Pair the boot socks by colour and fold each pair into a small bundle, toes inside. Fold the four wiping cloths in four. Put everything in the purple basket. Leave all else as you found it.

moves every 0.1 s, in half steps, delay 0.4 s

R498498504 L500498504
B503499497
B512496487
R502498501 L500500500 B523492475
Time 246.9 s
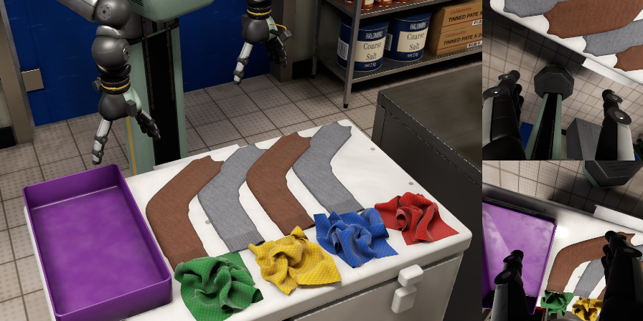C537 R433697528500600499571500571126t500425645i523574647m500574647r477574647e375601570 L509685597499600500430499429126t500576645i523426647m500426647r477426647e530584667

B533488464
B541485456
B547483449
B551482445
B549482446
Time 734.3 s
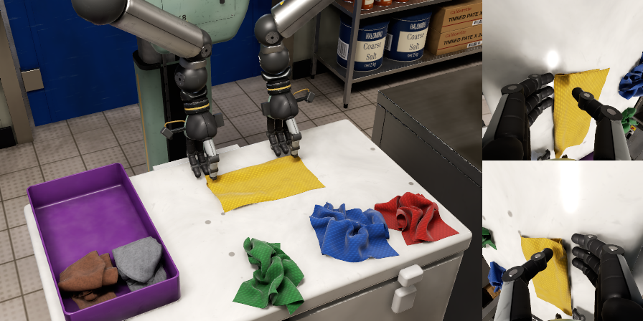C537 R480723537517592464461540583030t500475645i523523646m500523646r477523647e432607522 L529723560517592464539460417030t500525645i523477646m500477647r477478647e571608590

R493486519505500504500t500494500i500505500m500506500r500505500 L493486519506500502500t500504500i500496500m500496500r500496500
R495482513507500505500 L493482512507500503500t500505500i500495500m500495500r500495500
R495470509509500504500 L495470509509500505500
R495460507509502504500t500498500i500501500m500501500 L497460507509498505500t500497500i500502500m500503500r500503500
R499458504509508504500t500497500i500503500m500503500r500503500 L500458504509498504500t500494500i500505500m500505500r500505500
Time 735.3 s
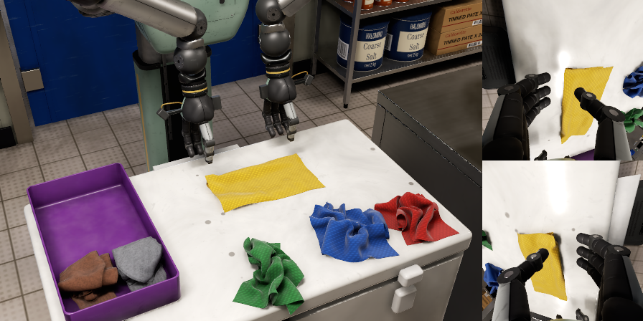C537 R477712543511597476464526590047t500467645i523532646m500532646r477532646e423598524 L526711566512596477542474413034t500527645i523474647m500474647r477475647e574598599

R511478472509530499500 L565470499507494505500t500499500i500502500m500501500
R510480474510528497500e484496502 L563474497509494505500m500502500r500501500
R507484475509528499500 L561480498509494504500t500498500m500501500r500502500
R509486478508528501500 L557482496507494503500t500499500i500501500m500502500r500501500
R508488479508530501500 L555482496507494503500t500499500i500501500m500501500
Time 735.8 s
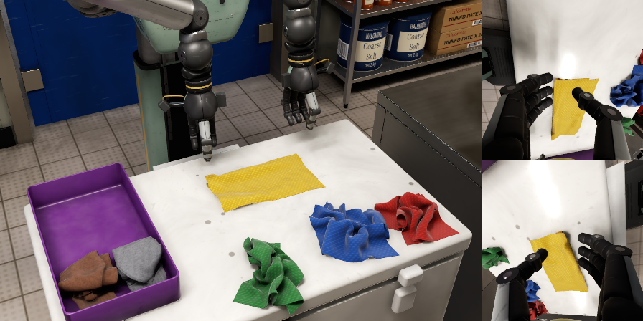C537 R479705536507598484490517598049t500466645i523533646m500533646r477533646e415596524 L541703565508598484548482414030t500524645i523476647m500476647r477477647e585595616

R508490484508530501500 L553484497507494503500t500501500
R506490483508530501500 L553486497506494502500
R507490481506530500500 L555486496506494502500
R507490481506528500500 L557488496507496503500e503500510
R506492483508528501500 L555490496507496503500e500498504
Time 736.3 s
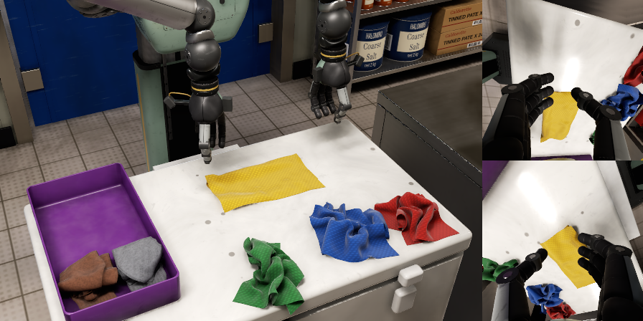C537 R481702530504599490514509599049t500466645i523533646m500533646r477533646e414596525 L555699564504600491552490415027t500523645i523478646m500478647r477478647e590597625

R506494485507530503500 L558492494507494503500e502502501
R505496487507528503500 L553494495506494502500e501504496
R503498493504518501500 L533498498
L508498501
hold
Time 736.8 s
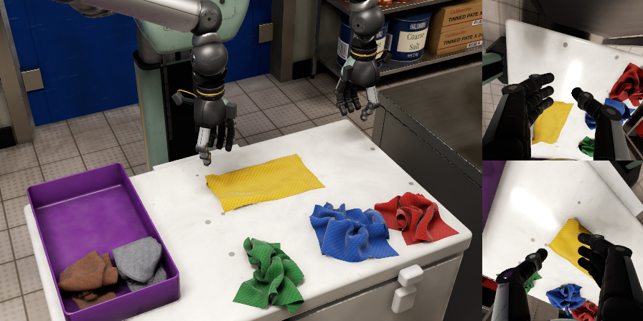C537 R484700525501600497540502591049t500466645i523533646m500533646r477533646e414598524 L571696563501600498556497417028t500524645i523478646m500478646r477478647e592597630

L497496501500500500500
L497498501
R504500501501502498500
R520506510501512498500
R538512519500522500500
